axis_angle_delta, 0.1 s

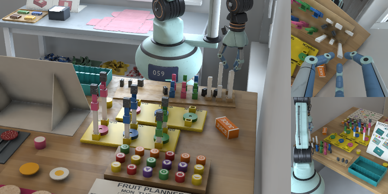R 346 325 167, 0 0 -100, -6 100 0, 30, tips 0 -23 147, 20 11 146, -19 11 146. Base. Camera 1990 338 862, -87 -19 -46, -22 98 1

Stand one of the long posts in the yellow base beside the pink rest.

position: 0.0 0.0 -1.5; rotation: -0.01 0.01 1.00 0.9; thumb: 0.0 0.0 0.0; index: 0.0 0.0 0.0; middle: 0.0 0.0 0.0
base: 0.0 0.0 0.0
